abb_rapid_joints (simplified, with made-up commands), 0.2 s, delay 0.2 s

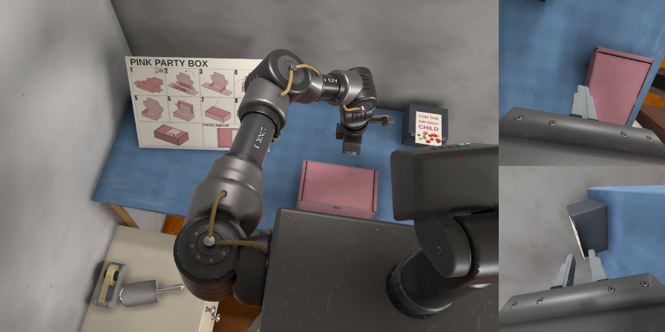R joints 35 33 -101 73 56 -18 -26, 599 -230 81, 96 23 -17, -18 1 -98, 26. L joints 84 -3 -123 68 -50 9 -108, 550 2 124, -1 -14 -99, -100 5 0, 0. Torso joints 917. Base. Camera -80 164 1194, 45 10 -89, 16 -99 -3
T_ROB_R: MoveAbsJ [34.6,32.5,-101.3,72.8,56.3,-18.1,-25.9], v10, fine, tool0;
T_ROB_R: g_MoveTo 26.0;
T_ROB_L: MoveAbsJ [84.2,-2.8,-122.7,67.6,-49.9,9.0,-107.7], v10, fine, tool0;
T_ROB_L: g_MoveTo 0.0;
Set_torso [917.0];
Set_base [0.0,0.0,0.0];

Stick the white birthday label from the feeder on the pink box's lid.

T_ROB_R: MoveAbsJ [35.3,31.4,-100.4,69.6,53.9,-17.4,-23.8], v80, fine, tool0;
T_ROB_L: MoveAbsJ [84.1,-2.8,-122.7,67.4,-49.9,9.1,-107.8], v10, fine, tool0;
